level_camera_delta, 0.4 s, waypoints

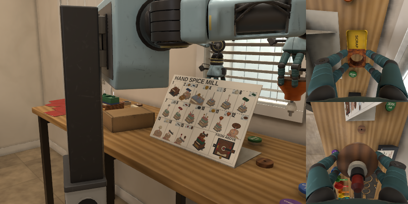R 412 104 783, 0 100 0, 75 0 66, 76, tips 19 -45 131, 19 47 131, -19 47 131, -19 -45 131. L 288 228 1238, 0 100 0, 70 0 72, 38, tips 18 27 130, 19 -27 131, -19 -27 131, -19 27 130. Base. Camera 406, 0 21 98, 100 -1 0

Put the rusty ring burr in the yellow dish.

R500499500500500500485t499529497i505457491m505458491r505540491 L497593501500499499485t500486496i500525491m500526490r500474490 B500500500
